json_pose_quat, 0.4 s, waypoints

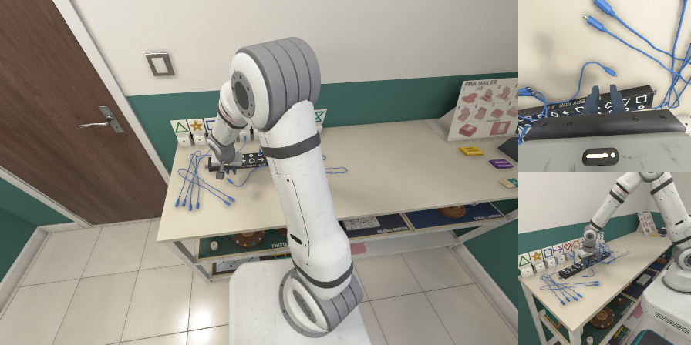R 529 213 82, 26 -3 -97, 12 99 0, 19. Base. Camera 1 143 687, 64 -6 -76, -9 -100 0
{"arm": {"position": [0.529, 0.213, 0.082], "rotation": [0.129, 0.061, 0.990, -0.009], "gripper": 0.019}, "base": [0.000, 0.000, 0.000]}

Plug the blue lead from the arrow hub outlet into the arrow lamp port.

{"arm": {"position": [0.533, 0.222, 0.073], "rotation": [0.127, -0.190, 0.973, 0.024]}}
